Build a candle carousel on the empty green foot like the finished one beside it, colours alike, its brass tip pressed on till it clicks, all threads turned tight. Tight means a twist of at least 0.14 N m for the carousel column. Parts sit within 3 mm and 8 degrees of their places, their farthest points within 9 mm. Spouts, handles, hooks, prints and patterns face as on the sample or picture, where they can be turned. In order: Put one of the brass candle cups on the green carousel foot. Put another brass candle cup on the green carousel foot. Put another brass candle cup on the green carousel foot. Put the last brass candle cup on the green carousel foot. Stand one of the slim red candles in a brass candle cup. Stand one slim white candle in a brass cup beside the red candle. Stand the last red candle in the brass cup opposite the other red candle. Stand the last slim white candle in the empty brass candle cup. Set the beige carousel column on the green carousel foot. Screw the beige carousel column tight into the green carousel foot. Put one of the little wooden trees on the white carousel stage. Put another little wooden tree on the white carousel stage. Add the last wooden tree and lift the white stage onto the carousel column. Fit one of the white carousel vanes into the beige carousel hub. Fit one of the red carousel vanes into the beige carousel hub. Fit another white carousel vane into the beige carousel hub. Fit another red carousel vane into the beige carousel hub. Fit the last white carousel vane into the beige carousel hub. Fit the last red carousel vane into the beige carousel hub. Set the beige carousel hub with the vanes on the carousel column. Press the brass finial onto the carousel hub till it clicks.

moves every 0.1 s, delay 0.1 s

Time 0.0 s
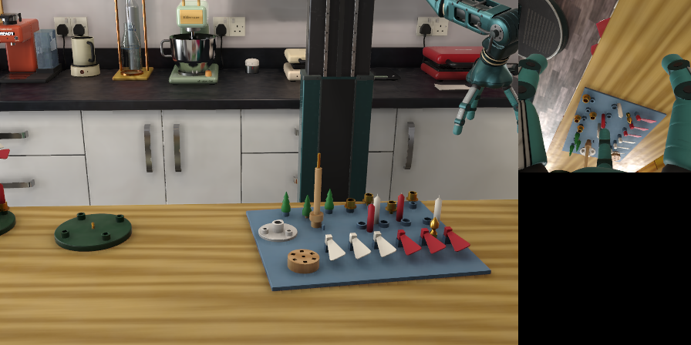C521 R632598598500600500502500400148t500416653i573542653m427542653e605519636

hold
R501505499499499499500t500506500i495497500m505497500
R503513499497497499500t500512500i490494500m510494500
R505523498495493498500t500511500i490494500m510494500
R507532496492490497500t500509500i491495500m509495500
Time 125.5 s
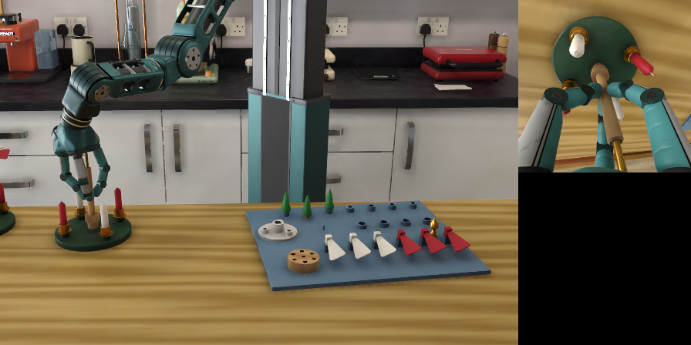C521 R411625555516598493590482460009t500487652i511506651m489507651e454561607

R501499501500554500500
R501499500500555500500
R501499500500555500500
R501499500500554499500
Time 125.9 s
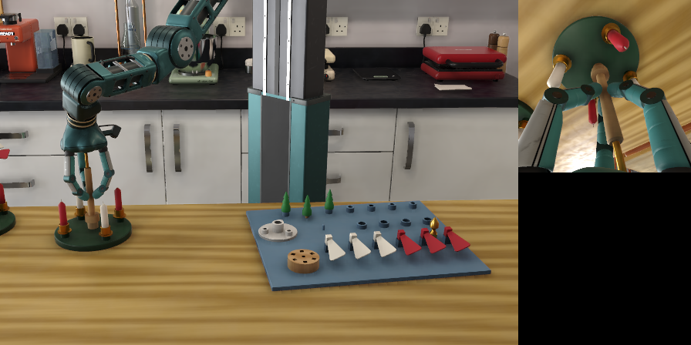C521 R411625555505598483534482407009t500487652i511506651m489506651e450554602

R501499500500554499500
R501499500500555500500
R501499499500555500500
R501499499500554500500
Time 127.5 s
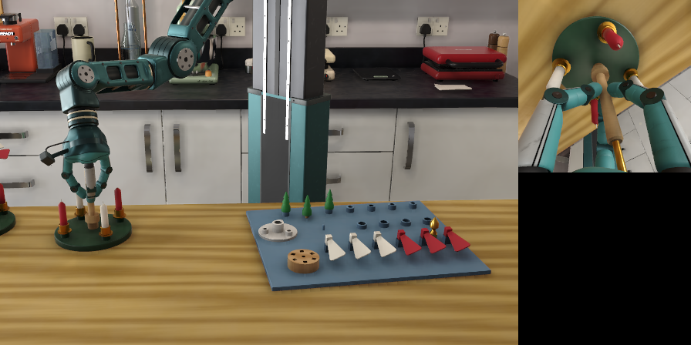C521 R411625555496598517475482595009t500487652i511506651m489506651e451563613

R499499500499543500500i486491491m515489490
R500499500499531500500i486491491m515489490
R500499500500517500500i486491491m515489490
Ri486491491m515489490
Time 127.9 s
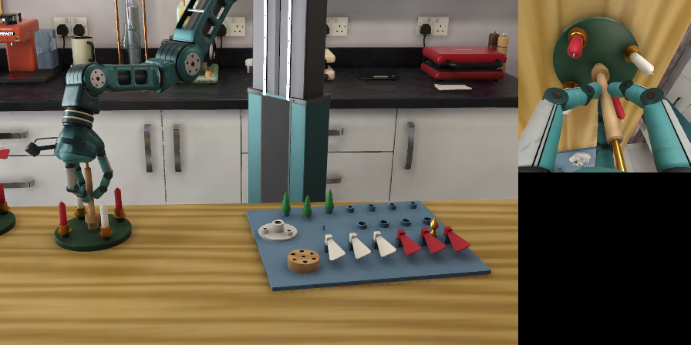C521 R411625555507599516537483591009t500487652i511506651m489506651e454566614

Ri486491491m515489490
Ri486491491m515489490
Ri486491491m515489490
Ri486491491m515489490
R500498500i486491491m515489490
Ri486491491m515489490
Ri486491491m515489490
R501498500i486491491m515489490
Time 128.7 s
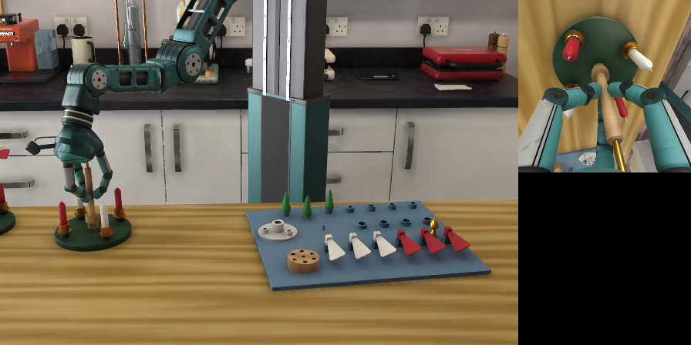C521 R411625555507599516541483589009t500487652i511506651m489506651e454566614

Ri486490491m515489490
Ri486490491m515489490
Rt500507496i493495496m508494495
R500498500500499500500t500500499i499500500m501500500
R501498500500487500500t500499500i501500500m499500500
R501499500500467500500t500499500i501501500m499501500
R502500501501453500500t500498500i501501499m498501499
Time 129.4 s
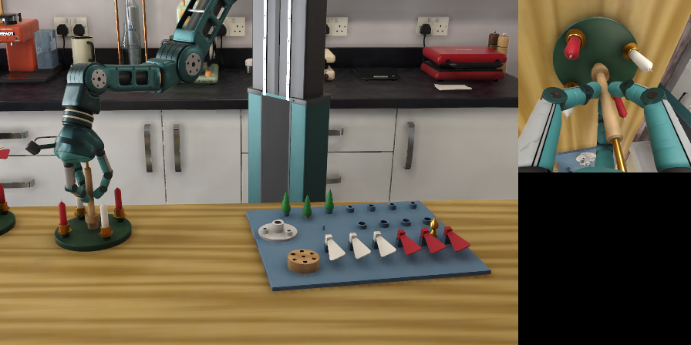C521 R411625555507599516539483591011t500486652i512507651m488507652e454566614

R501500501501447500500t500497500i502501499m497501500
R501500500500445500500t500497500i503502500
R501500500500445500500t500497500i502501500m498501500
R501500501500446500500t500497500i502501501m498501501
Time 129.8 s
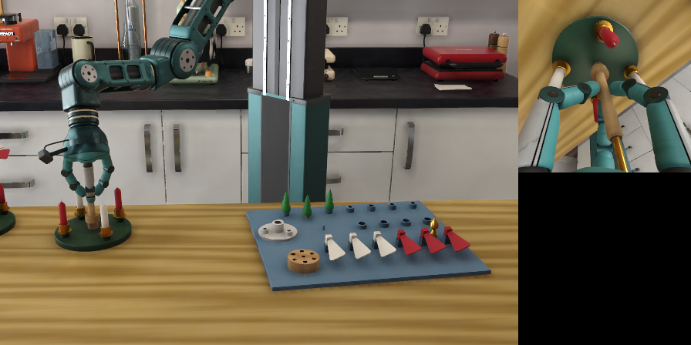C521 R411625555493598517463482591017t500483652i515509651m486508651e451563612

R500500501500446499500m498501501
R500500501500445499500i502501501m498501501
R499500501500446500500
R500500501500446500500
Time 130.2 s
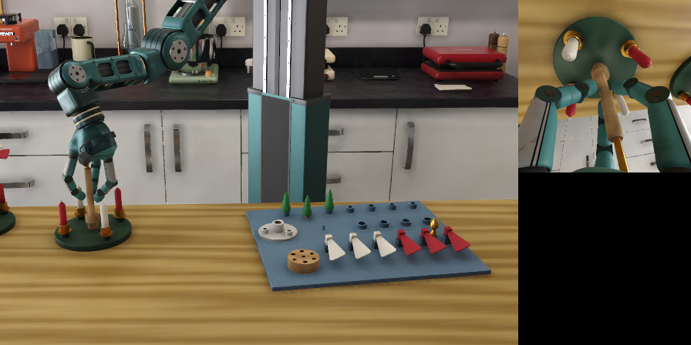C521 R411625555483598506408482535022t500480652i517510652m484509652e447556608

R500499501500445500500m499501500
R500499501501446500500
R500500500501446500500
R500500500500445500500
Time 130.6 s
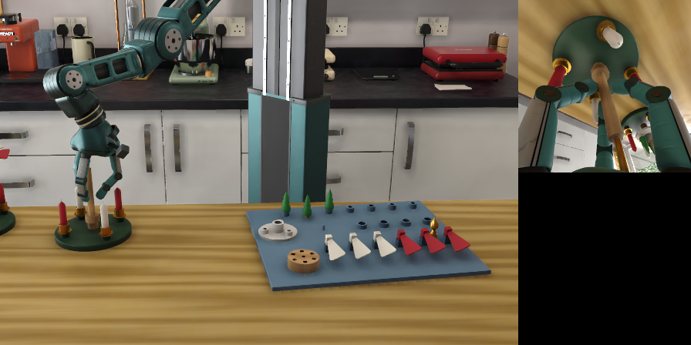C521 R411625555484598493411482458024t500480652i517510652m483510652e445550603

R500499500500445500500
R500500500500446500500
R499500500500446500500
R499500500501445500500
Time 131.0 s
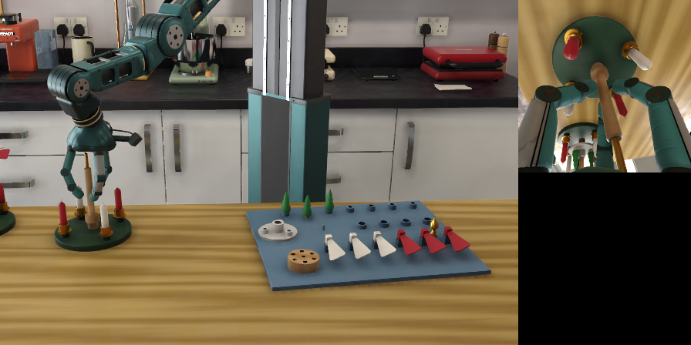C521 R411625555494598483468482407024t500480652i517510652m482510652e446549600

R499499500501445501500
R500500500500445501500
R500500500500446500500
R500500499500446500500
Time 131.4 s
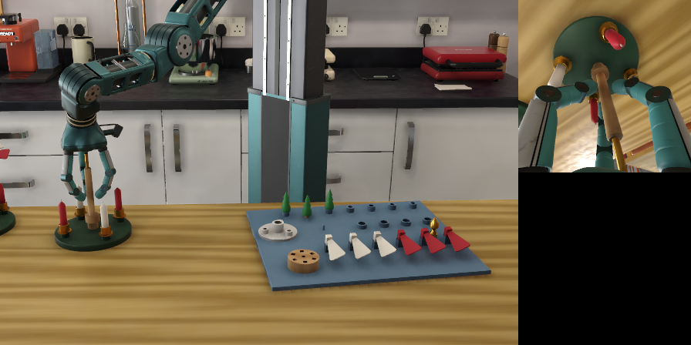C521 R411625555508598484546482413024t500480652i517510652m482510652e451555603

R500500499500446500500
R500501499500446501500
R500500499500446501500
R500500499500446500500
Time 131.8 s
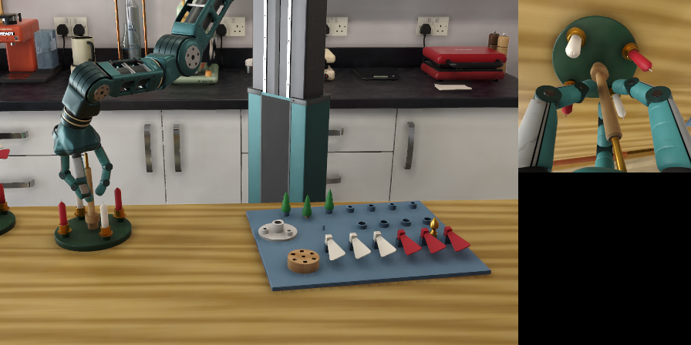C521 R411625555517598495595483473024t500480652i517510652m482510652e455561608

R500500500500446500500
R500500500500452500500
R500500500500462500500
R500500500500476500500
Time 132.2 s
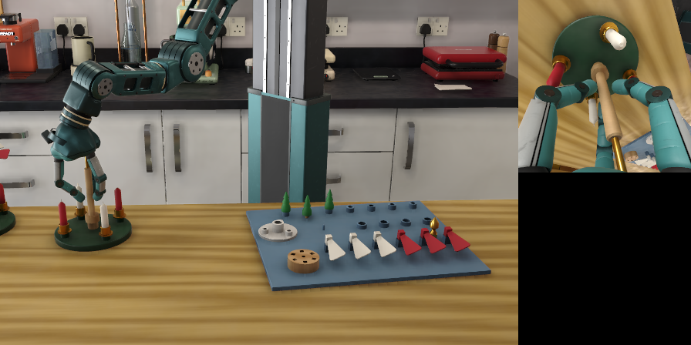C521 R411625555515598509587483547024t500480652i518510652m482510652e456565612

R500500500500489500500
hold
hold
hold
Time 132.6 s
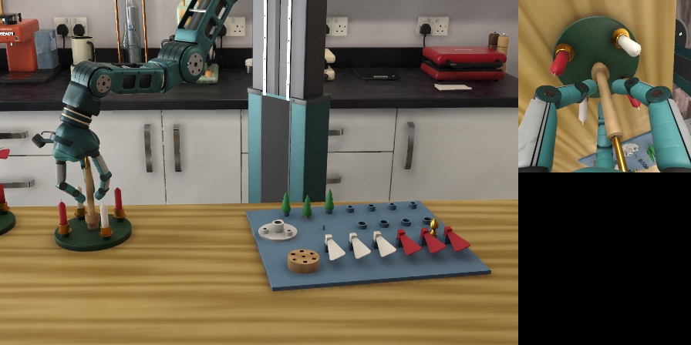C521 R411625555513598512574483565024t500480652i518510652m482510652e455566613

hold
hold
R500501501
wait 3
R500500500500501500500t500504500i497498500m504498500
R500500500500502500500
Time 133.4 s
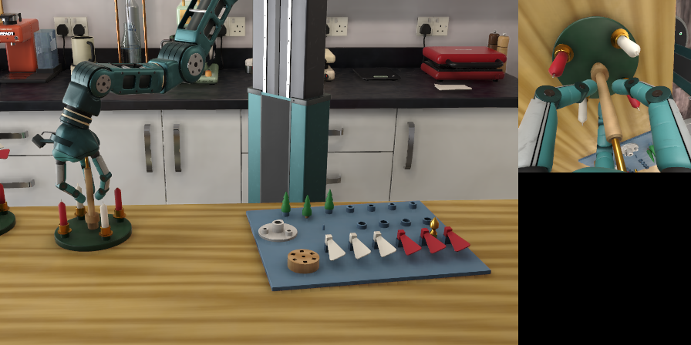C521 R411625555513598512574483565024t500480652i518510652m482510652e455566613

R500500500500502500500i496498500m504498500
R500500500500502500500t500504500i496498500m504498500
Ri496498500m504498500
R500500500500505500500t500501500i498499499m502499499
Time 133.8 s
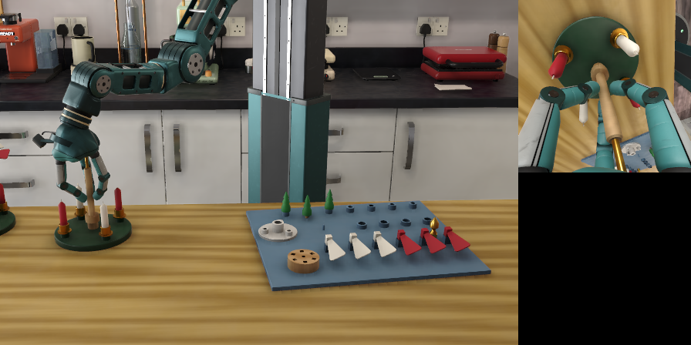C521 R411625555513598511576483563015t500484652i514508652m486508652e455566613

R500500501500521500500t500505497i493496496m508496495
R500500501500539500500t500510494i487492491m514492491
R500500501500549500500t500514493i484491490m517490489
R500500501500553500500
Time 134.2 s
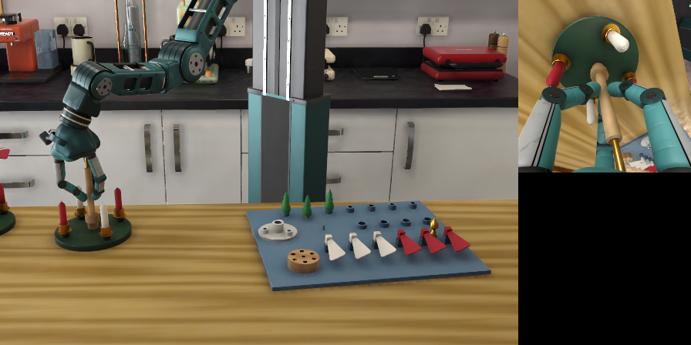C521 R411625555516598507591482537010t500486651i511506651m489507651e456565612

R500499501500555500500
R500499501500555500500
R500499501500554500500
R501499501500554500500
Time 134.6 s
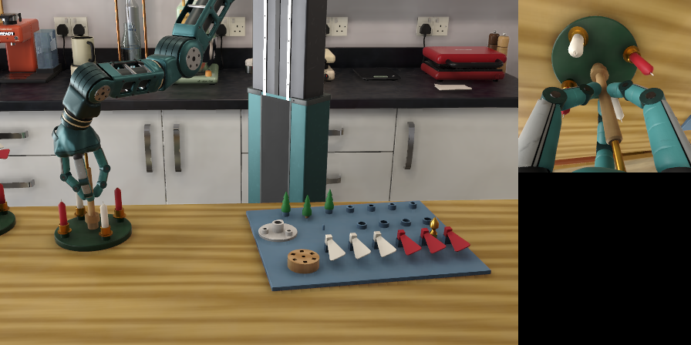C521 R411625555516598493590482460009t500486651i511506651m489506651e454561607

R501499501500555500500
R501499501500554500500
R501499501500554499500
R501499501500555499500
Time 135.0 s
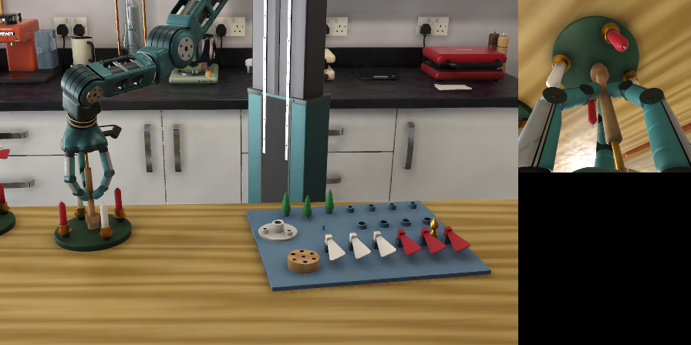C521 R411625555505598483534482408009t500486651i511506651m489506651e451554602

R501499501500555500500
R501499500500554500500
R501499500500554499500
R501499500499555499500
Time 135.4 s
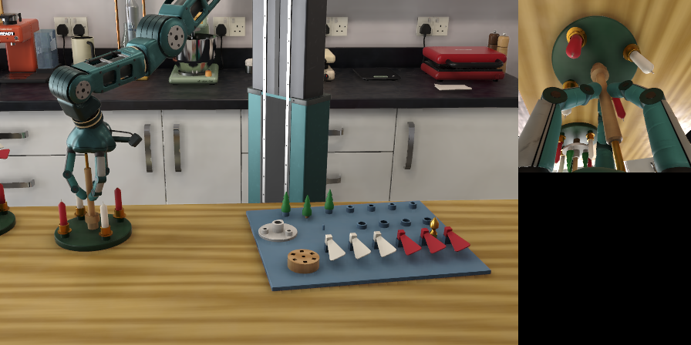C521 R411625555492598484457482412009t500487651i511506651m489506651e446548600

R501499500500555500500
R501499500500554500500t500513493i486491491m515490490
R501499499499554500500i486491491m515490490
R501499499499555500500i486491491m515490490
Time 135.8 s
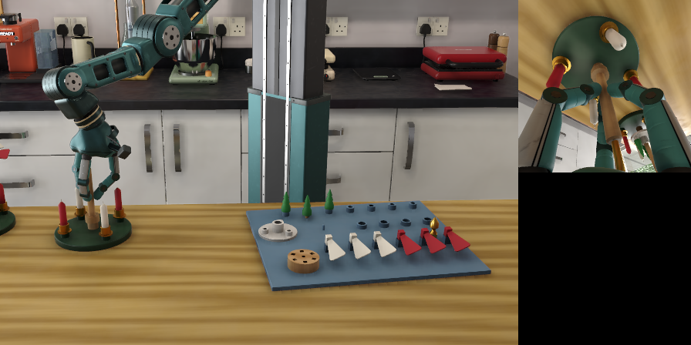C521 R411625555483598496406483470009t500487651i511506651m489506651e444549603

R500499499499555501500i486491491m515490490
R500499499499555501500i486491491m515490490
R500499499499555501500i486491491m515490490
R500499499499555501500i486491491m515490490
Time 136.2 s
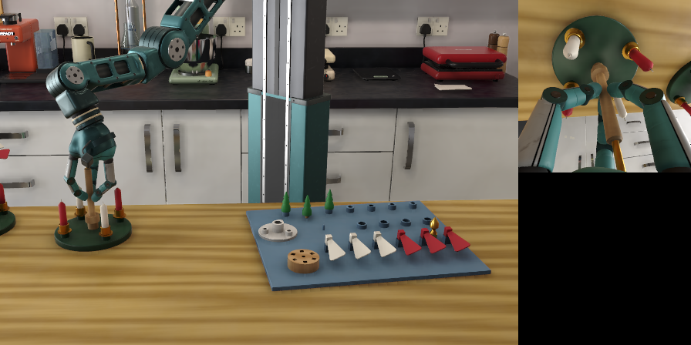C521 R411625555485598509414482548009t500487651i511506651m489506651e447557608

R499499500499555501500i486491491m515490490
R499499500499554501500i486491491m515490490
R499499500500555501500i486491492m514490491
R499499500500553501500i486491492m514490491
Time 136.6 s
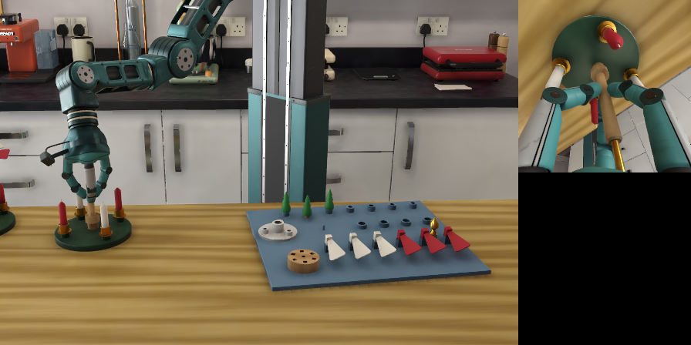C521 R411625555496598517475482595009t500487651i511506651m489506651e451563613

R499499500499543502500i486491492m514490491
R499499500499531502500i486490491m514490490
R500499500500517502500i486490491m514490490
Ri487490491m514490491
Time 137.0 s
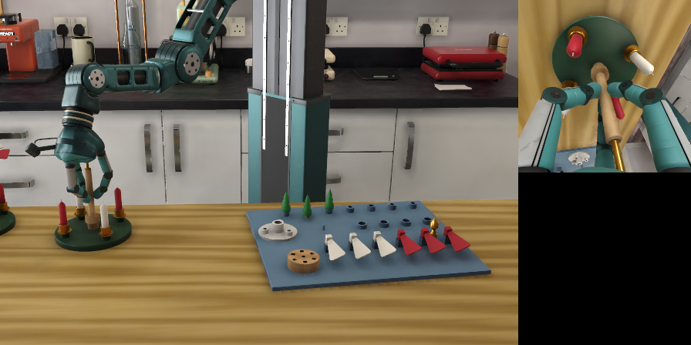C521 R411625555507598516536483592009t500487651i511506651m489506651e454566614

R500499499500501501500i487490491m514490491
Ri487490491m514489491
Rt500510495i490492494m511492493
R500499500500499501500t500503498i496497498m504497498
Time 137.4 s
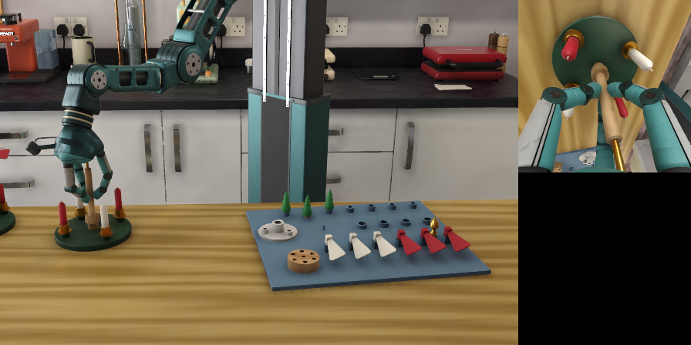C521 R411625555508598515542483589009t500487651i511506651m489506651e454566614

R500499500500495501500t500499500i501500500m499500500
R501500500501477500500t500499500i501501500m499501500
R501500500501458500500t500499500i501501500m498501500
R501500500500449500500t500498500i501501500m498501500
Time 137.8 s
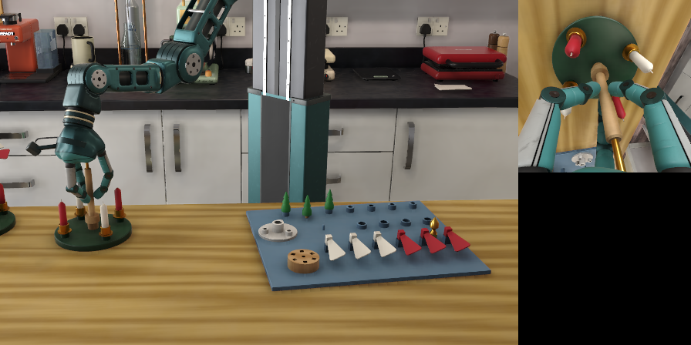C521 R411625555505598517528483594013t500485652i513507652m488507652e454566614

R500500500500446500500t500497500i502501500m497502500
R500500500500445500500i502501499
R501500501500445500500t500499500
R500499501500446500500t500499500i502501500m498501500
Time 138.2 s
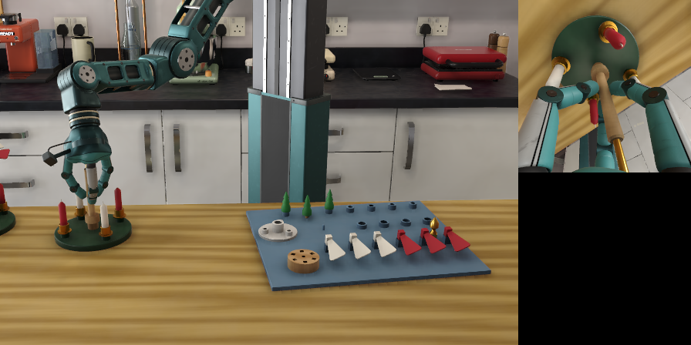C521 R411625555491598516453482587018t500482652i514508652m486508652e450562612

R500499501500446500500t500499500i502501501m498501500
R500500501500446499500t500498501m498501501
R500500501500446499500i502501501m498501501
R499499500500445500500
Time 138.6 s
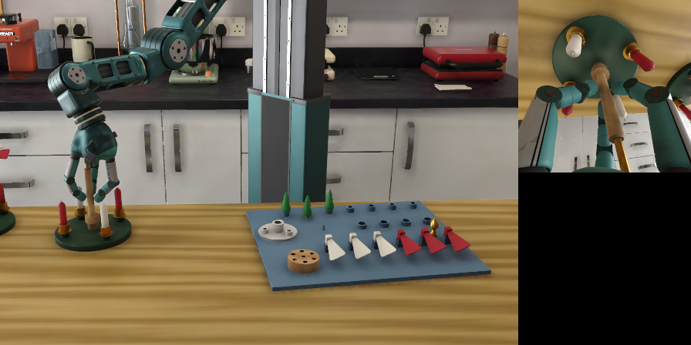C521 R411625555483598506408482536021t500481652i516509652m484509652e446556608

R500500500500445500500
R500500500501446500500
R500500501501446500500
R500499500500445500500
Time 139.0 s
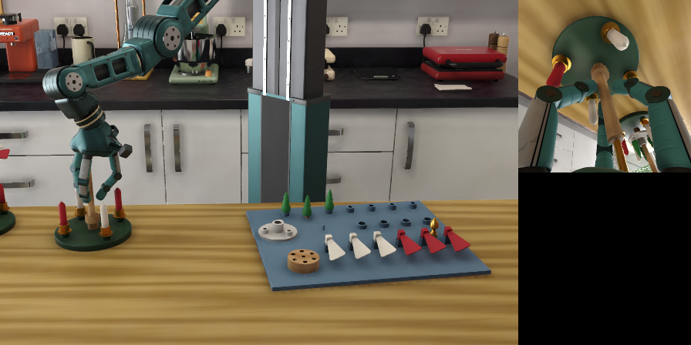C521 R411625555485598491415482450024t500479653i517510652m483510652e444548602

R500499500500445500500
R499500500500446500500
R499500500500446500500
R500500500500445501500
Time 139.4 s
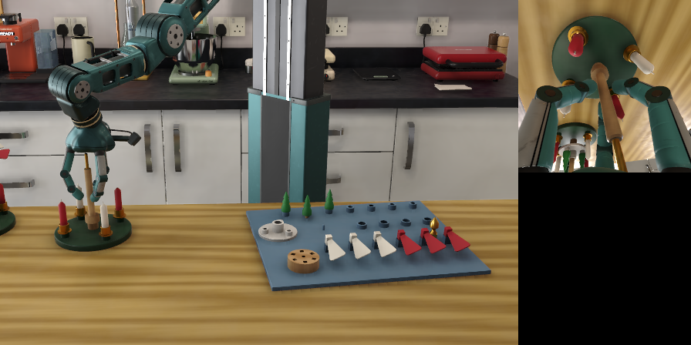C521 R411625555496598483478482404024t500479653i517510652m483510652e446548600

R500500500500445501500
R500500500501446500500
R499500499501446500500
R499500499500446500500
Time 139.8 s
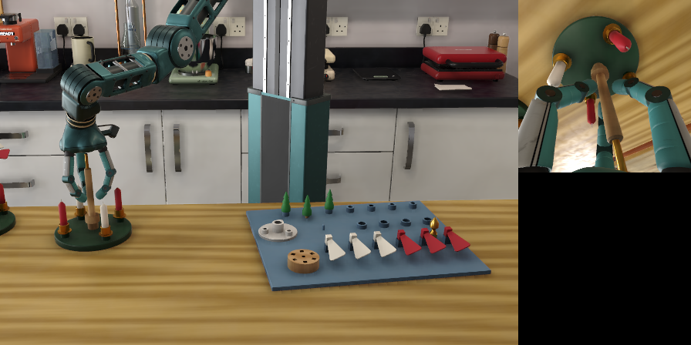C521 R411625555510598485554482418024t500479653i517510652m483510652e451555603

R500501500500445500500
R500500500500445501500
R500500499500446501500
R500500499500446500500
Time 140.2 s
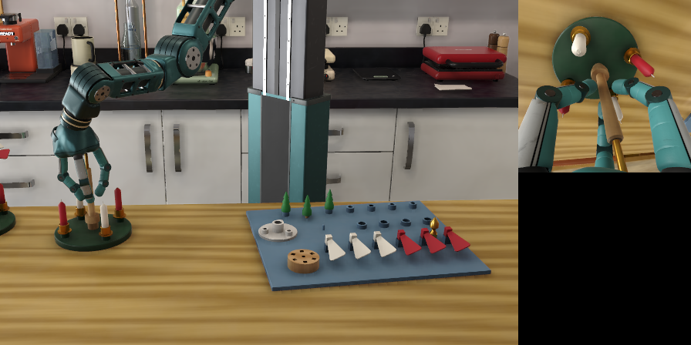C521 R411625555517598497597483483024t500479653i517510652m483510652e455562608

R501500499500448500500
R500500500500457500500
R500500500499469500500
R500500500499483500500
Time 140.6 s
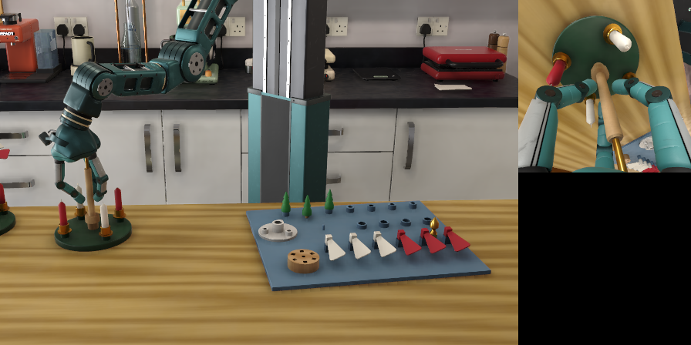C521 R411625555514598510583483552024t500479653i517510652m483510652e456565612

R500500501500494500500
hold
hold
R500500500500501500500t500503500i498499500m502499500
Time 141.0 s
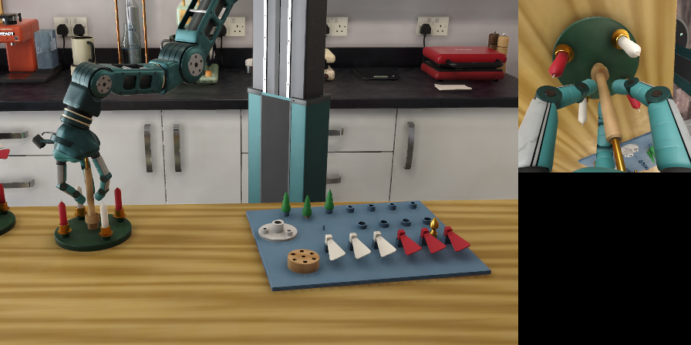C521 R411625555513599511574483565024t500479653i517510652m483510652e456566613

R500500500500502500500t500506500i496498500m504498500
R500500500500502500500
R500500500500502500500t500506500i496498500m504497500
R500500500500502500500i496498500m504498500
